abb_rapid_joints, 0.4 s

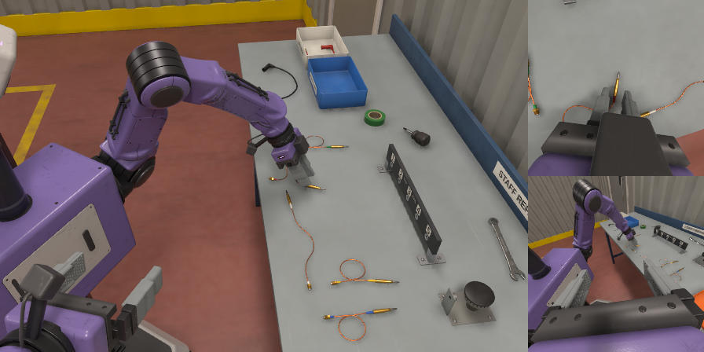R joints 114 53 104 98 139 85 -73, 386 -60 362, -26 90 -35, 96 28 2, 94. L joints 154 -4 -58 127 89 -50 -85, 378 528 34, 49 11 -87, 21 -98 0, 26. Torso joints 605. Camera 706 -239 819, -37 63 -69, 87 50 -1
T_ROB_R: MoveAbsJ [114.1,52.7,104.2,98.2,139.4,84.6,-72.6], vmax, fine, tool0;
T_ROB_R: g_MoveTo 94.0;
T_ROB_L: MoveAbsJ [153.8,-4.0,-58.3,126.8,89.2,-50.1,-84.8], vmax, fine, tool0;
T_ROB_L: g_MoveTo 25.7;
Set_torso [605.1];

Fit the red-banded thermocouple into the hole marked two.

T_ROB_R: MoveAbsJ [114.2,52.7,104.2,98.2,139.4,84.6,-72.6], vmax, fine, tool0;
T_ROB_L: MoveAbsJ [152.3,-1.6,-56.4,126.2,91.8,-48.0,-88.3], vmax, fine, tool0;
